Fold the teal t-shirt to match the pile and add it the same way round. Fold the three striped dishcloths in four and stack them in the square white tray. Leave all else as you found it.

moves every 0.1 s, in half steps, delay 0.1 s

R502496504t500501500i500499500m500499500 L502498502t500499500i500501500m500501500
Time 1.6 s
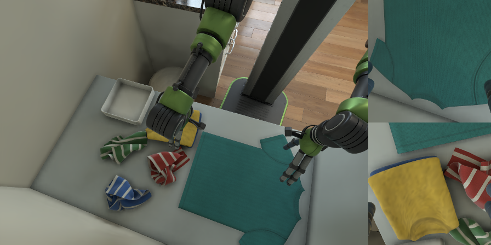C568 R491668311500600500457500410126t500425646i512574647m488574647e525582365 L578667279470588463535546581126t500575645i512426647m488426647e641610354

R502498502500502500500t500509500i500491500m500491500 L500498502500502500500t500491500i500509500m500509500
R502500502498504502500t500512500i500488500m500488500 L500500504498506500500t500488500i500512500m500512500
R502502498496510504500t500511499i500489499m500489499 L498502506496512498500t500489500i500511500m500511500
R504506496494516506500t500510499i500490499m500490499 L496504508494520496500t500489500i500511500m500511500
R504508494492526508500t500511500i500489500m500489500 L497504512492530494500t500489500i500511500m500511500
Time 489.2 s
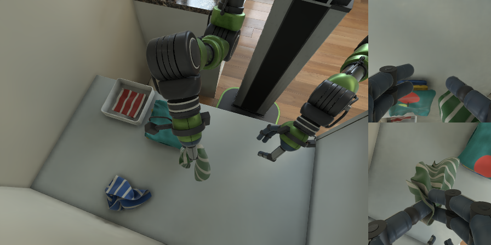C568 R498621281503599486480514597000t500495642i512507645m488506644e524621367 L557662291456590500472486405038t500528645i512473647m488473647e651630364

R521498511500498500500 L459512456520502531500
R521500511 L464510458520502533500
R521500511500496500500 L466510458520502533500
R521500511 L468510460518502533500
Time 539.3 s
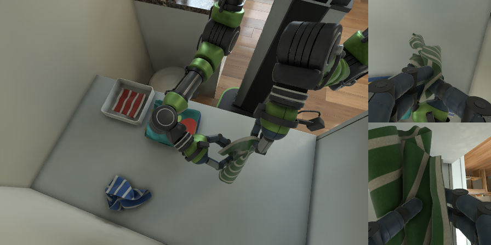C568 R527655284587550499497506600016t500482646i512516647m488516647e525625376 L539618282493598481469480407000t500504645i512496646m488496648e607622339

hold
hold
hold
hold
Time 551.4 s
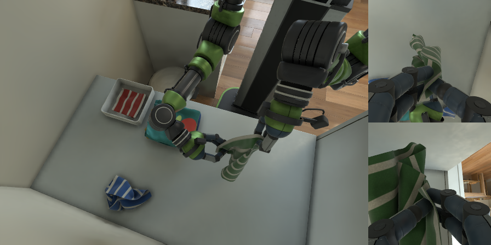C568 R525661289584554500496505600000t500496646i512504647m488503647e525626379 L542619283493598481470480407000t500504645i512496646m488496648e610624340

R494478532500498528500 L535508520504498498500
R494478532500498528500 L535510520504498498500
R496478532500498528500t500530480 L537512522504498498500
R500478532502500528500 L537512522504498498500
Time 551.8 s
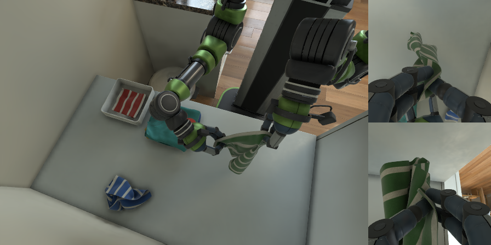C568 R523658294576566500495505600000t500497645i512504647m488503647e529628383 L547620286494598483471482406000t500504645i512496646m488496648e613625342

R502478532502500528500 L537512522504498500500
R506478532500500530500 L537512522504498500500
R508478532500498530500 L539512522506498500500
R510476533500498530500 L539514524506498498500
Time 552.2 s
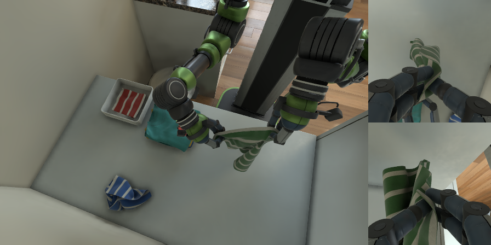C568 R523655299565576500495504600000t500497645i512504647m488503647e532629388 L552622289495599485471485405000t500504645i512496646m488496648e618627344

R512476533500498530500 L539516524506498498500
R512476533500498530500 L540518526506498498500
R514476533500498530500 L540520526506498498500
R514476533500498532500 L540520528508498498500
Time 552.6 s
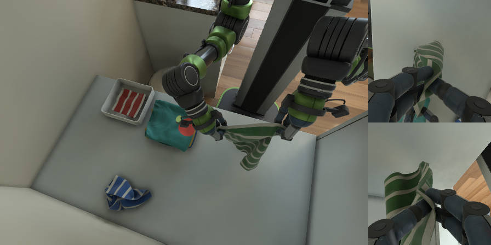C568 R524652304552586501493503600000t500497645i512503647m488503647e536630392 L558625293496599488472488405000t500504645i512496646m488496648e623628346

R514476535500498532500 L540522528508498498500
R514474535500498532500 L540524528508498498500
R514474537500500530500 L542526528506498498500
R516474537498500530500 L542528528506498498500
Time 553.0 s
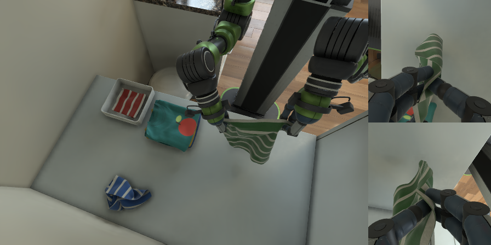C568 R525649309536593501492502600000t500497645i512503647m488503647e539630397 L564628297497600492473492404000t500504645i512496646m488496648e629630349

R516474539498500532500 L542528530506498498500
R516474539500498532500 L542530530508498498500
R516474539500498532500 L542530532
R516474537500498530500 L542532530508498498500
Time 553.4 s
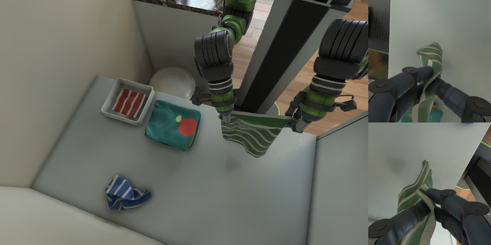C568 R527645314520598500491502600000t500497645i512503647m488503647e542631403 L570633301499600495474495404000t500504645i512496646m488496648e636630353

R516476533500498526500 L538530528
R514480531499500524500 L533526524
R509484523499500518500 L525518519504500500500
R507490518501500512500 L517512513
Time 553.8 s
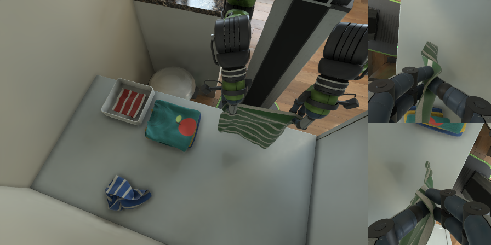C568 R529642319505600500490501600000t500497645i512503647m488503647e543631408 L576637305500600499475499403000t500504645i512496646m488496648e643631357

hold
hold
R500498502500500502500
R500498502
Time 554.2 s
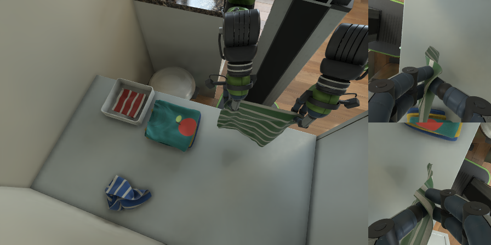C568 R530640321500600500490500600000t500497645i512503647m488503647e543630410 L578639307499600500475500403000t500504645i512496646m488496648e646631359

L502500504
hold
hold
hold
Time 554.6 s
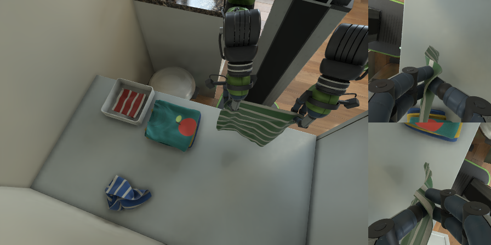C568 R530640321500600500490500600000t500497645i512503647m488503647e543630410 L578639307499600500475500403000t500504645i512496646m488496648e646631359

hold
hold
hold
hold
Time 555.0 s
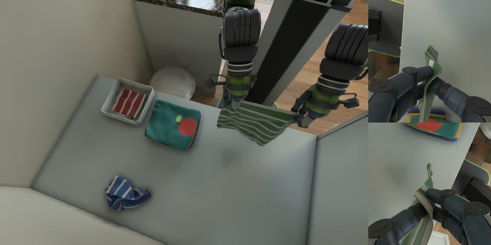C568 R530640321500600500490500600000t500497645i512503647m488503647e543630410 L578639307500600500475500403000t500504645i512496646m488496648e646631359

hold
hold
hold
hold
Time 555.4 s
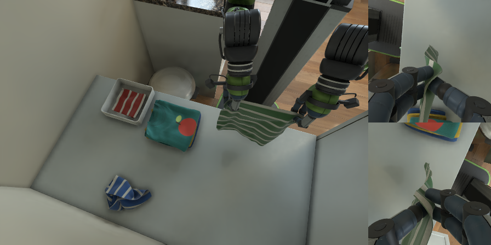C568 R530640321500600500490500600000t500497645i512503647m488503647e543630410 L578639307500600500475500403000t500504645i512496646m488496648e646631359

hold
hold
hold
hold
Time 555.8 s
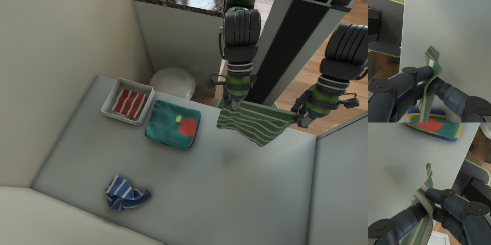C568 R530640321500600500490500600000t500497645i512503647m488503647e543630410 L578639307500600500475500403000t500504645i512496646m488496648e646631359

hold
hold
hold
hold
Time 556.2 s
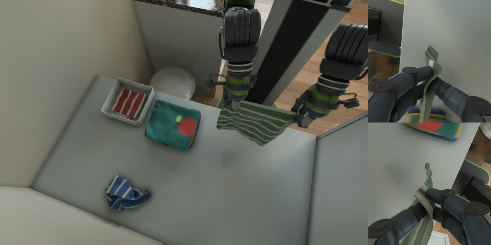C568 R530640321500600500490500600000t500497645i512503647m488503647e543630410 L578639307500600500475500403000t500504645i512496646m488496648e646631359

hold
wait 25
R500500504 L504500504
R502504506 L504504506
R503512512 L505508510
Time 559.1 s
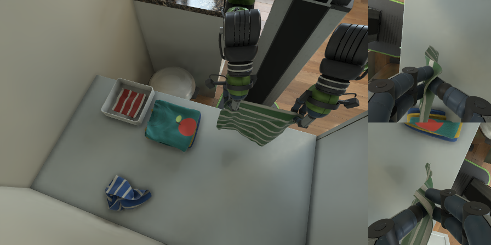C568 R530640321500600500490500600000t500497645i512503647m488503647e543630410 L578639307500600500475500403000t500504645i512496646m488496648e646631359

R505518516 L507512512
R505528518 L507518514
R505534518 L507524516
R503538516 L507530514
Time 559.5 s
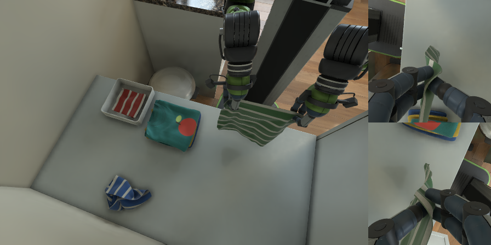C568 R530643323500600500490500600000t500497645i512503647m488503647e544630414 L579641308500600500475500403000t500504645i512496646m488496648e648630360

R503542514 L507532512
R503542510 L504534508
R500544506 L502534504502500500500
R498542498502502500500 L500536496
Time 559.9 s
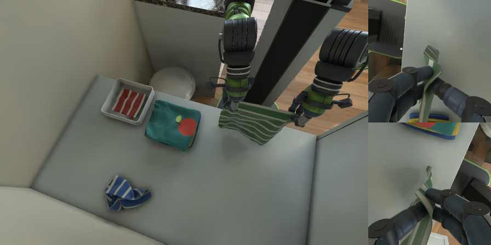C568 R531649325500600500490500600000t500497645i512503647m488503647e545629419 L579646310500600500475500403000t500504645i512496646m488496648e652630361

R495542490 L497536486504500500500
R491538479504504500500 L495536476
R488538471504504502500 L490536467504500498500
R486536463504506502500 L488536459
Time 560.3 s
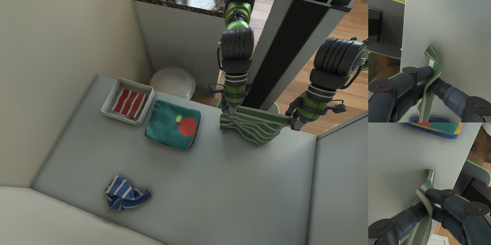C568 R530655324500600502491498600000t500497645i512503647m488503647e545629419 L579651309500600502474502403000t500504645i512496646m488496648e653630362

R486536459 L485538455504502498500
R485536457504504500500 L487538453
R485534457504504500500 L487536455504502500500
R486536459504504500500 L487536457
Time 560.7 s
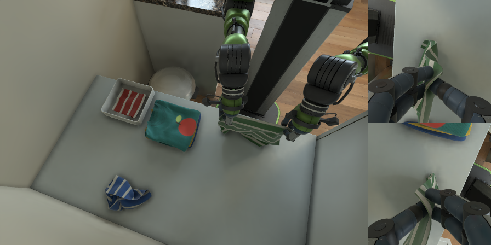C568 R528661318500600504494496600000t500497645i512503647m488503647e544630414 L577657302501600504474504404000t500504645i512496646m488496648e649630361

R486534461502504502500 L488536459
R486536463502504502500 L488534459502500500500
R486534463 L490534461
R488536463502504500500 L490534461502502500500
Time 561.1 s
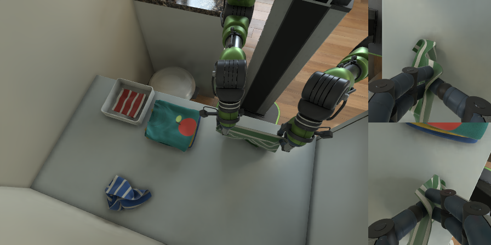C568 R526667311500600506496494600000t500497645i512503647m488503647e543631407 L575663295501600506473506404000t500504645i512496646m488496648e645631359

R486536463 L490536461
R486536463502504500500 L488536459502502500500
R486534461 L488536459
R486534461502504502500 L487534457502500500500
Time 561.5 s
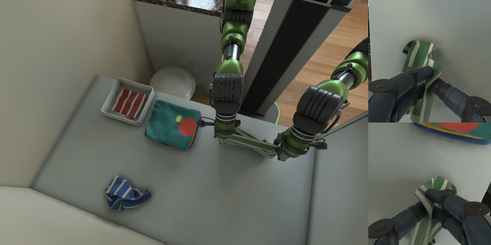C568 R524672305500600507497493600000t500497645i512503647m488503647e542631402 L573669289502600507473507404000t500504645i512496646m488496648e642631356

R486534461 L488534459
R486534461502504502500 L487534457
R486534459 L490534459502500500500
R486534459502504500500 L487534457
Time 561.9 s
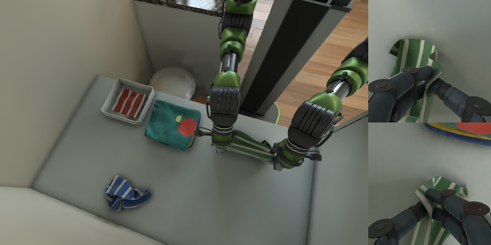C568 R522678299500600509499491600000t500497645i512503647m488503647e540630396 L570674283502600508473509404000t500504645i512496646m488496648e638631352

R486534459 L489534457
R486534459502504500500 L487532457500502500500
R486532461 L490530461
R488526467 L490526465502500500500
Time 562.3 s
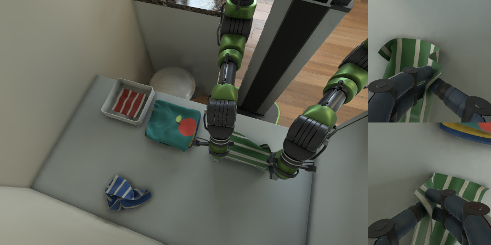C568 R520683292500600510501490600000t500497645i512503647m488503647e539630389 L568680276502600509472510404000t500504645i512496646m488496648e634630348

R490522473500502502500 L492522470
R493514480 L495514478
R495510486 L497510486500500500500
hold
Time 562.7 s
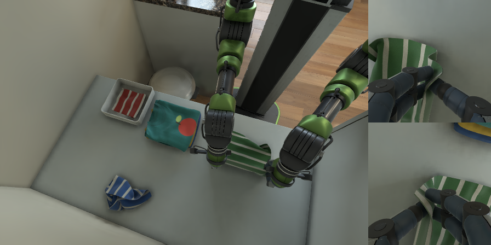C568 R518687287500599511502489599000t500497645i512503647m488503647e538629384 L567683271502599510472511405000t500504645i512496646m488496648e631629345

R498502498
hold
hold
R496498494498500500500 L497498490496500498500
R491498484496500500500 L493496482494498496500
